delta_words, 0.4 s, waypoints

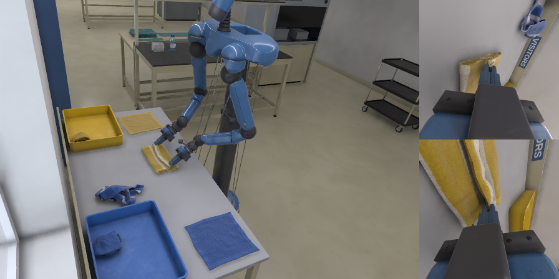R -232 1181 1738, -70 59 -40, -51 -81 -29, 4. L -111 1182 1532, -70 59 -40, -51 -81 -29, 4. Base. Camera 2045, 6 54 84, 99 -11 0

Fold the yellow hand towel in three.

R right 1 down 3 away 1 tipleft 1 close 3 L right 1 down 3 away 1 tipleft 1 B500500500
